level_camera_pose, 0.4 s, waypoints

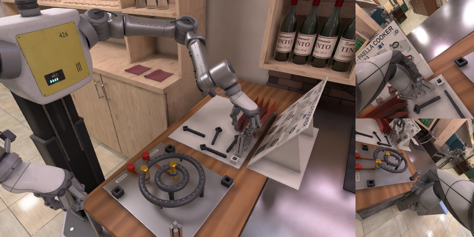R -291 456 311, 0 100 0, 100 0 3, 32, tips 15 27 134, 26 76 135, 7 75 135, -11 43 71. L 226 530 664, 0 100 0, -80 0 59, 36, tips 14 -25 134, 25 -77 135, 7 -77 136, -11 -44 71. Base. Camera 676, -3 58 82, 100 5 0
R427614328500600500600500503032t500500500i500500500m500500500r500500500 L556632416500600500420500559036t500500500i500500500m500500500r500500500 B500500500

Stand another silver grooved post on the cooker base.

R427614328500600500600500503033t500499500i500501500m500501500 L557642415500600500420500560035t500501500r500500499
